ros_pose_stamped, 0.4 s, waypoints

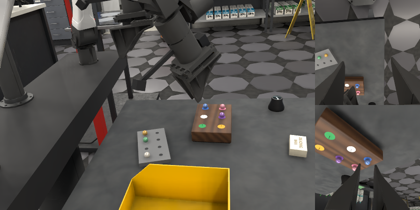R 440 -45 70, 41 24 -88, -54 84 -3, 22. L 269 44 167, 6 -4 -100, 5 100 -3, 75. Camera 452 -651 363, -15 88 -45, 99 11 -10
right_pose: {position: {x: 0.4404, y: -0.0447, z: 0.0698}, orientation: {x: -0.276, y: 0.929, z: 0.058, w: 0.240}}
right_gripper: {position: 0.0220}
left_pose: {position: {x: 0.2693, y: 0.0436, z: 0.1670}, orientation: {x: 0.023, y: 0.999, z: -0.018, w: 0.033}}
left_gripper: {position: 0.0750}

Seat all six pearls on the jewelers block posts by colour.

right_pose: {position: {x: 0.3476, y: -0.1010, z: 0.0633}, orientation: {x: -0.292, y: 0.920, z: 0.074, w: 0.250}}
left_pose: {position: {x: 0.2694, y: 0.0437, z: 0.1670}, orientation: {x: 0.023, y: 0.999, z: -0.018, w: 0.033}}
